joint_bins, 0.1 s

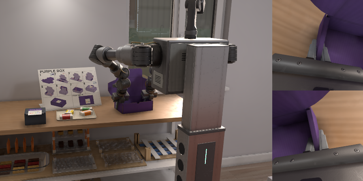R joints 82 -2 -115 71 -55 -25 -22, 620 -10 24, 44 3 -90, 8 -100 1, 9. L joints 87 24 -123 94 -48 -30 -19, 599 214 24, 44 3 -90, 8 -100 0, 9. Torso joints 761. Base. Camera -1328 832 647, 90 -35 -24, -36 -93 3

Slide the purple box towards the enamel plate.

127 127 128 125 128 129 127 17 128 129 128 127 129 128 128 19 129 128 128 128
